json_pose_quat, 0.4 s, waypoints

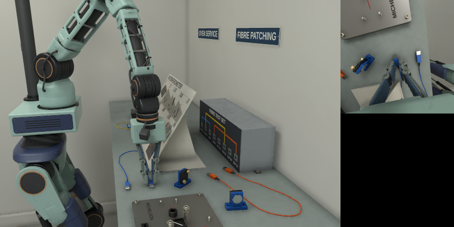R 328 -345 23, 1 0 -100, -100 -3 -1, 12. Base. Camera 226 -1198 460, 19 95 -27, 98 -20 -1
{"arm": {"position": [0.328, -0.345, 0.023], "rotation": [0.003, -0.719, 0.695, -0.003], "gripper": 0.012}, "base": [0.000, 0.000, 0.000]}

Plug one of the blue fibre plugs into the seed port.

{"arm": {"position": [0.328, -0.345, 0.031], "rotation": [-0.001, -0.722, 0.692, -0.005], "gripper": 0.000}}
